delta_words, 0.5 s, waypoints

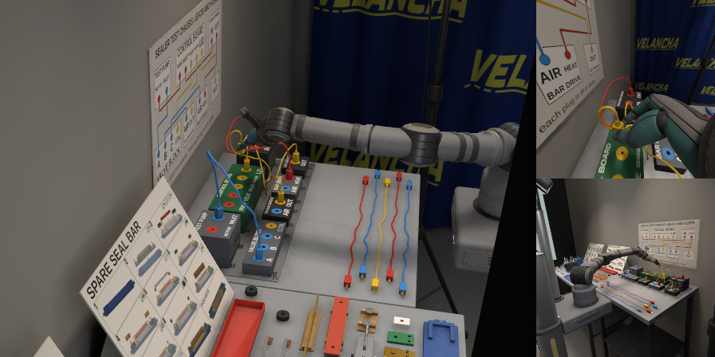R -34 810 1809, -65 71 28, 40 1 91, 2, tips 15 30 105, 13 51 106, 5 37 53. Base. Camera 969, 2 44 90, 100 -3 0

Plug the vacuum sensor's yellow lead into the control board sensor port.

R right 2 down 18 away 3 tipleft 1 close 2t501523490i505474488m500500500 B500500500
